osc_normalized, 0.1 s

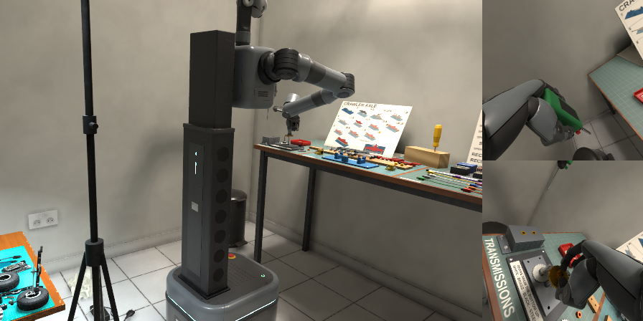R 521 103 873, 7 4 -100, 86 51 8, 2, tips 17 32 107, 25 57 109, 6 45 64, -14 42 57. L 646 401 1071, 0 0 -100, -100 -8 0, 36, tips 16 -18 123, 26 -70 124, 6 -70 125, -16 -87 121. Base. Camera -980 -1182 1135, 65 73 -21, 75 -66 5

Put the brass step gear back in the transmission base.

[-0.001, 0.001, -0.021, 0.000, 0.000, 0.000, 1.00, 0.000, 0.000, 0.000, 0.000, 0.000, 0.000, 0.000, 0.000, 0.000, 0.000, 0.000, 0.000, 0.000, 0.000, 0.000, 0.000, 0.000, 0.000, 0.57, 0.000, 0.000, 0.000, 0.000, 0.000, 0.000, 0.000, 0.000, 0.000, 0.000, 0.000, 0.000, 0.000, 0.000, 0.000]
